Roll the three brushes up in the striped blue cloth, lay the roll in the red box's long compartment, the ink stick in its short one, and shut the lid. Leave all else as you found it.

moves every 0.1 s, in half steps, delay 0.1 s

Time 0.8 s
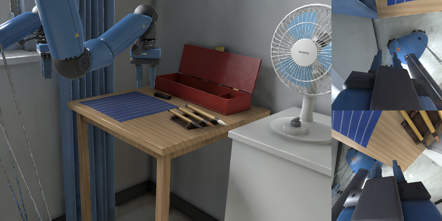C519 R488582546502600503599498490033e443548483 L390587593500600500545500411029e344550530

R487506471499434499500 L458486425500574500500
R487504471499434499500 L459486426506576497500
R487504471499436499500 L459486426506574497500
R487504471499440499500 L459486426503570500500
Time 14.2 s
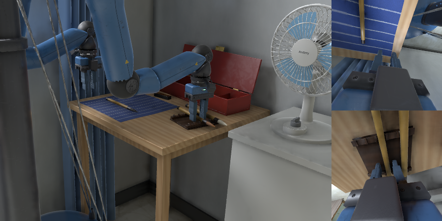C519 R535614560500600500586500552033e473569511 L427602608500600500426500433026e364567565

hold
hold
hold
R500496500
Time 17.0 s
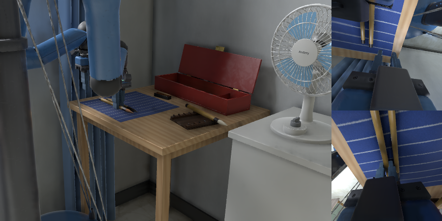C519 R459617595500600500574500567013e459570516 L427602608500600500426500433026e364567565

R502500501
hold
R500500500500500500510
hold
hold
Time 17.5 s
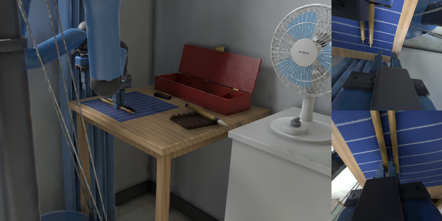C519 R459618595500600500574500567013e459570516 L427602608500600500426500433026e364567565

hold
hold
hold
R500496500
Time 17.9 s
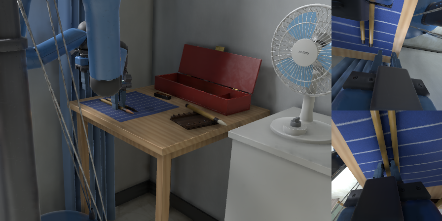C519 R459618595500600500574500567023e459570516 L427602608500600500426500433026e364567565

R503476499
R509456496
R536454488500504500500
R566462478500506500500
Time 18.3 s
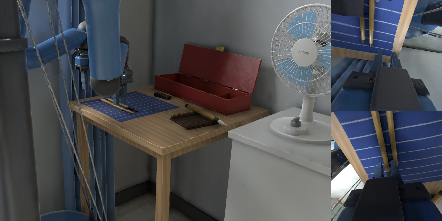C519 R461611594500600500574500567023e460570516 L427602608500600500426500433026e364567565

R594474468500506500500
R609484463500508500500
R616490460500508500500
R620492458498508499500
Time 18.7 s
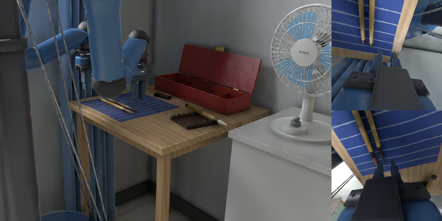C519 R479606588500600501578500563023e462570513 L427602608500600500426500433026e364567565

R623492460502510497500
R624492463506510494500
R623492460503508495500
R621492459499508497500
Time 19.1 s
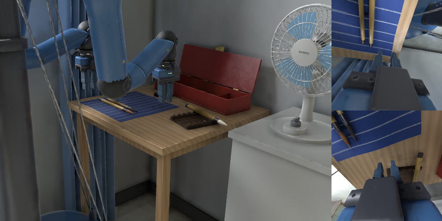C519 R509604578501600503582498557023e466570512 L427602608500600500426500433026e364567565

R620492460496508500500
R617494461493508503500
R608500464496508502500
R590508470498506499500
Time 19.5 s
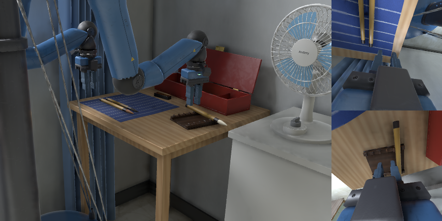C519 R531603570500600501585500552023e476568517 L427602608500600500426500433026e364567565

R558516480499504497500
R527522491
R507516497
hold
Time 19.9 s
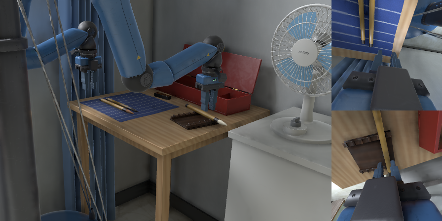C519 R545607565500600500587500550023e483566519 L427602608500600500426500433026e364567565

R499500502
hold
R500502500500500500511
R500514500
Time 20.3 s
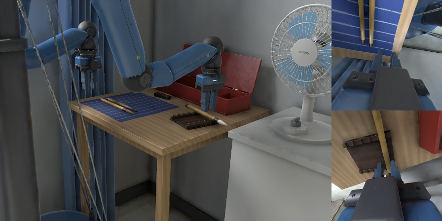C519 R545607566500600500587500550023e483566518 L427602608500600500426500433026e364567565

R500528500
R500532500
R500526500
R500514500
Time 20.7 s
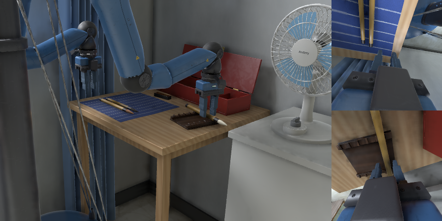C519 R545613566500600500587500550034e482566518 L427602608500600500426500433026e364567565

hold
R500500500
hold
R500500500500500500477
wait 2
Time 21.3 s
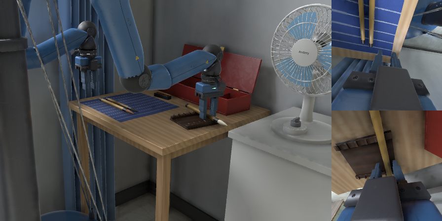C519 R545614566500600500587500550034e482566518 L427602608500600500426500433026e364567565

hold
hold
hold
R500496500
R500478500
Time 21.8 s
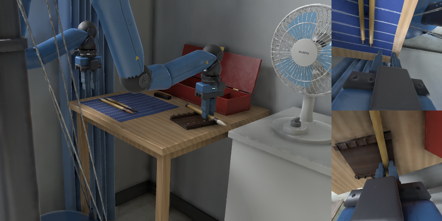C519 R545614566500600500587500550015e482566518 L427602608500600500426500433026e364567565

R494460501
R475454506
R449460513500498500500
R422474522501494498500
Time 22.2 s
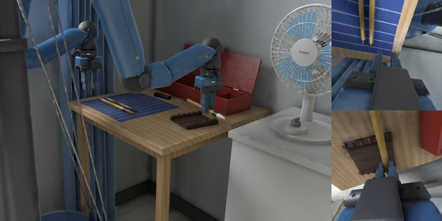C519 R543607566500600500587499550015e481567518 L427602608500600500426500433026e364567565

R402488528504492498500
R388496531504492498500
R380502532503492499500
R377506533502492501500
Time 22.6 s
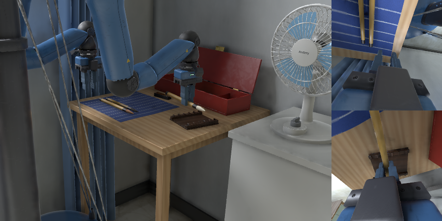C519 R523603572503600502584496554015e471569513 L427602608500600500426500433026e364567565

R377506533501492503500
R376506535501492503500
R374506534501492503500
R375504532497492505500
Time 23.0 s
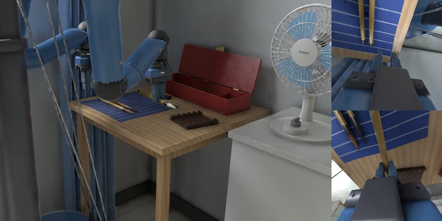C519 R499604578503600503581496558015e463570508 L427602608500600500426500433026e364567565

R375504532494492506500
R382508532495492504500
R392512531499492502500
R413522525501494503500
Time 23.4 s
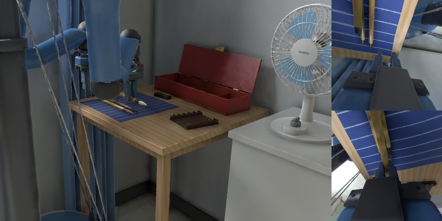C519 R469606586501600500577500564015e460570510 L427602608500600500426500433026e364567565

R437532517501496503500
R465538511
R485540505
R494532501
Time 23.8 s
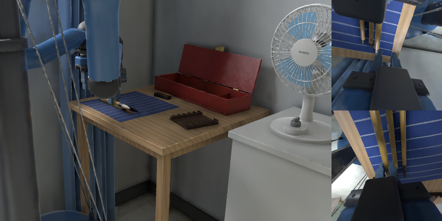C519 R454612590500600500575500567015e459570512 L427602608500600500426500433026e364567565

R499520502500498500500
R500510500
hold
hold
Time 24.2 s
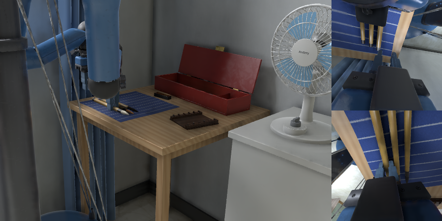C519 R453617590500600500574500567015e459570511 L427602608500600500426500433026e364567565

hold
R500500500500500500511 L502500501502500497500
R500496500 L502502501503500495500
R500484500 L503510495501500498500
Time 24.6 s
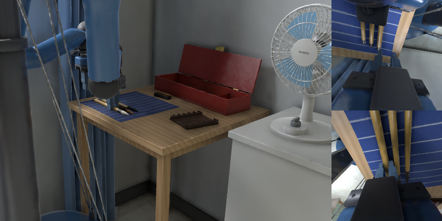C519 R453617590500600500574500567015e459570511 L427602608501600501426502433026e364567564

R501472498 L505522489498500503500
R502468485 L509536487
R506474468 L510542488499500502500
R511488450 L508540488
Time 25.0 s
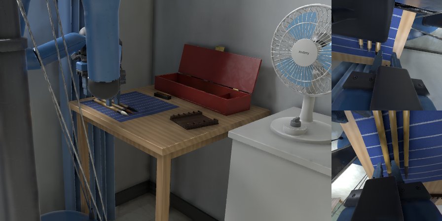C519 R454612588500600500574500567026e459570511 L429608606500600500426500433026e362567565

R513504439 L504534490
R510518447 L503530492
R506526464 L502526497
R504528483 L503520499
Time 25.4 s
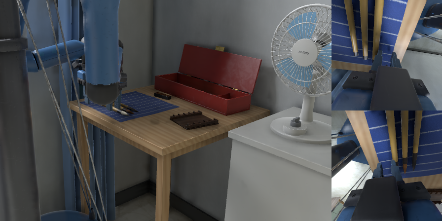C519 R456613576500600500574500567026e460571499 L430616604500600500426500433026e361566565

R500528496 L502514501
R500520500 L500508500
R500512500 L500506500
hold
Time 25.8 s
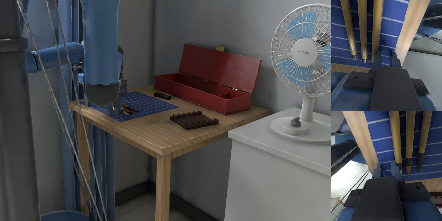C519 R456618575500600500574500567026e460571496 L430618604500600500426500433026e360566565

hold
R502506501500500500490 L499506502500500500490
R501504503500500500490 L501504503500500500490
R502504504500500500490 L502504504500500500490
L502504504500500500491
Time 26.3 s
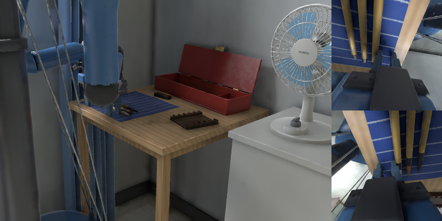C519 R456618575500600500574500567026e460571496 L430618604500600500426500433026e361566565

R503504502500500500490 L502504504500500500492
R503504502500500500492 L502504504500500500492
R503504502500502500492 L503504502500500500492
R503504502500500500492 L502504501500500500495
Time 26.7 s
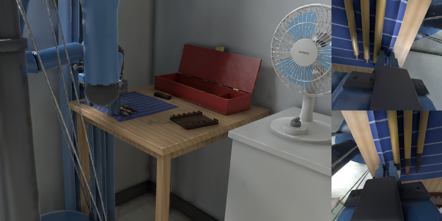C519 R457618576500600500574500567016e460571497 L430618604500600500426500433010e361566565

R502504504500500500493 L501504503
R502504504 L502504504
R503504502500500500495
R503504502 L502504504
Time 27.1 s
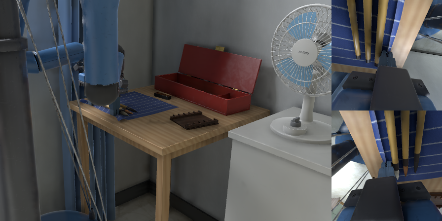C519 R457618576500600500574500567003e460571497 L431618605500600500426500433002e362567566

R502504504
R504504505
L502504501
R502504501
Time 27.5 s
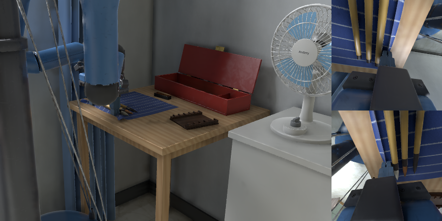C519 R458618576499600500574500567002e460571497 L431618605500600500426500433002e362567566

hold
hold
R491500492 L491498492
R480494483 L480494483
R469492471 L468494472
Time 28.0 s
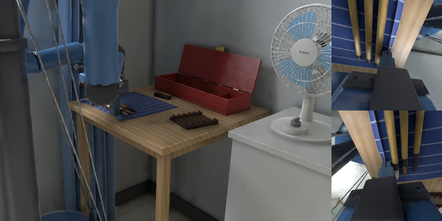C519 R457618576500600500574500567002e460571497 L431618604500600500426500433002e361566566

R465492466 L463492469
R477492481500500500500 L477490481
R497488498 L498488496
R516482515 L516484515
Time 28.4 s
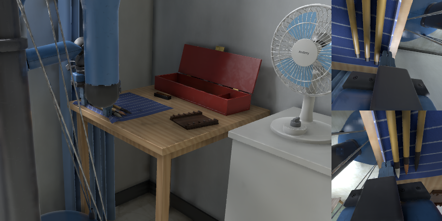C519 R451616570500600500574500567002e461570492 L424616599500600500426500433002e353563563

R531480527 L531480529
R540486535 L541486536
R545494541 L544494540
R542500539 L540500537
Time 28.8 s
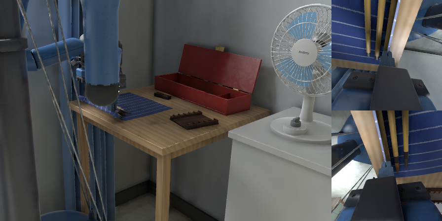C519 R457613575499600500574501567002e460571497 L430613604500600500426500433002e361566566

R536504533 L536502533
R529504525 L527504524
R520504517 L520504517
R509502508 L511502509
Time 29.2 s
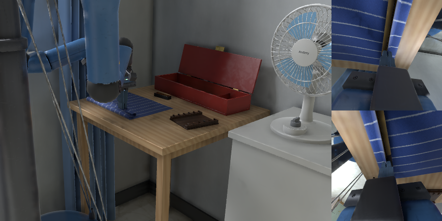C519 R465613583499600500574501567002e460571505 L438613611500600500426500433002e371569570

R503500502
hold
hold
hold
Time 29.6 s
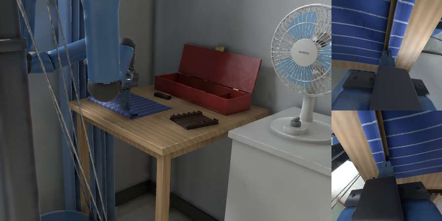C519 R466613584500600500574500567002e460571506 L439613613500600500426500433002e373570571

hold
hold
R500500500500500500512 L500498500500500500512
R502498501 L502498501
R502498504 L503500502
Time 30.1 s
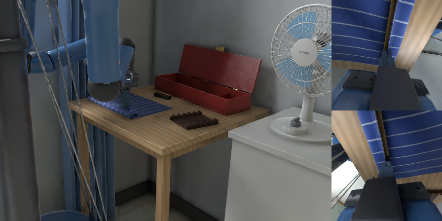C519 R466613584500600500574500567002e460571506 L439613613500600500426500433002e373570571

R504500505 L505500503
R512500510 L514500511
R520498517500502500500 L520498517500498500500
R513488513500516500500 L513488513500484500500
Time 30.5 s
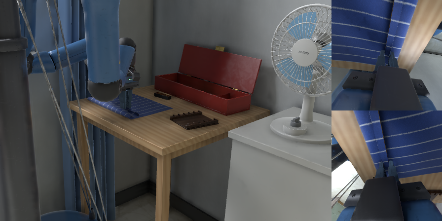C519 R467613585500600500574500567014e460571507 L441613614500600500426500433014e375570572

R502478501500530500500 L501476503500470500500
R478478479500536500500 L477478481500464500500
R456486460500536500500 L456488460500464500500
R455500459500536500500 L454500457500464500500
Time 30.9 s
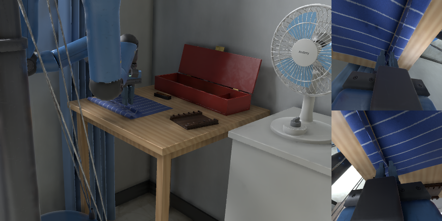C519 R468610585499600500586500552014e460571508 L441610614500600500440500420014e375570573

R466514469500536500500 L464514467500464500500
R480524483500532500500 L479526482500468500500
R495528497500526500500 L496528495500474500500
R521518518499516502500 L523518519500486500500
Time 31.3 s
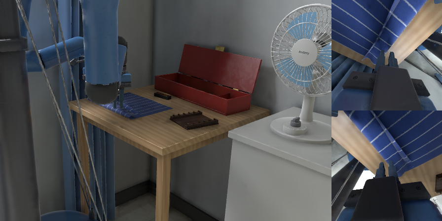C519 R460612578500600500596500527014e460571500 L433612607500600500463500407014e365568567

R544506540 L544506540
R554506549 L554506549499500502500
R558506551 L558506551
R558506551 L557506553
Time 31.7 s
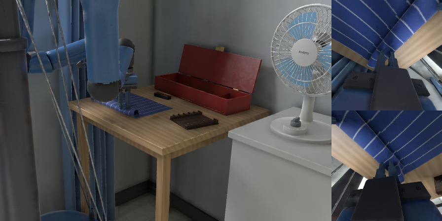C519 R467614585499600500598501520014e460571507 L441614613500600500469500405014e374570572

R557506548 L556506550
R557506548 L556506550
R552504545 L551504547
R532486528 L529484528
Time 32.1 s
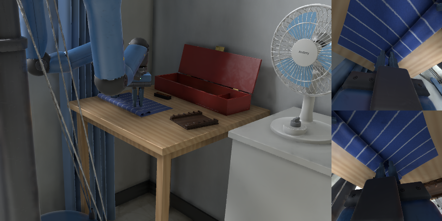C519 R478614595499600500598501520014e463569519 L451614623499600500469500405014e388571581

R509470508 L509470508
R498474499 L499474497
L498490496
hold
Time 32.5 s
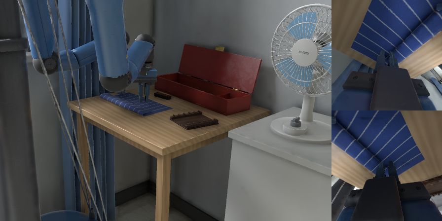C519 R483611600499600500598501521014e465568523 L457611628500600500469500405014e393570584

R502500501
hold
hold
R475494479 L475494479
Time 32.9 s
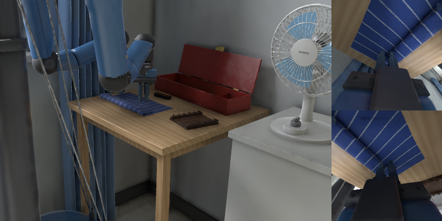C519 R483611599499600500598501521014e465568523 L457611628500600500469500405014e392570584

R451492457 L453492458
R442502449 L444502450
R449512453 L449512453
R471520472 L471520472
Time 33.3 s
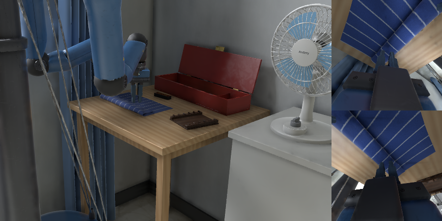C519 R475610592500600500598500521014e462570515 L449610621500600500469500405014e384571578

R494522494 L494522494
R524514522 L524516522
R548506545 L549506546
R558506554 L560504555
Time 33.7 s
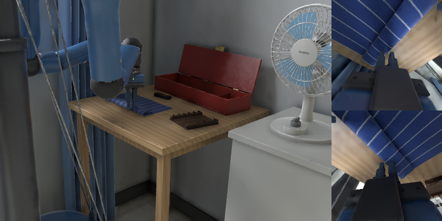C519 R473613590500600500598500521014e461570513 L447614619500600500469500405014e381571576

R559504552 L560504555
R558506551 L558506554
R558506551 L558506554
R559504552 L561504553
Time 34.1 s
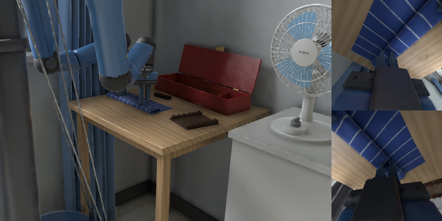C519 R484614600499600500598501521014e466567526 L458614629500600500469500405014e395570586

R556502550 L556502550
R533486530 L533486530
R507472507 L509472508
R498476496 L497476498
